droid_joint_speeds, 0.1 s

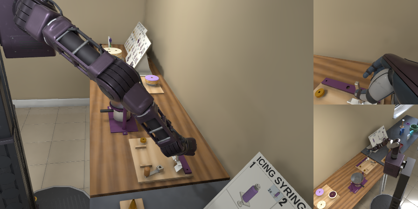R joints 60 56 -121 52 42 35 103, 512 -360 142, 16 69 -71, 97 -23 0, 16, tips 12 19 105, 13 60 105, 5 37 63, -8 34 56, -18 33 50. Torso joints 841. Base. Camera 48 -934 707, 44 76 -48, 89 -45 10

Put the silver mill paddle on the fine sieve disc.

[-0.21, -0.08, 0.24, 0.03, 0.16, -0.12, -0.35, 0.80, 0.000, 0.000, 0.000, 0.000, 0.000, 0.000, 0.000, 0.000, 0.000, 0.000, 0.000, 0.000, 0.000, 0.000, 0.000, 0.000, 0.000, 0.000, 0.00]
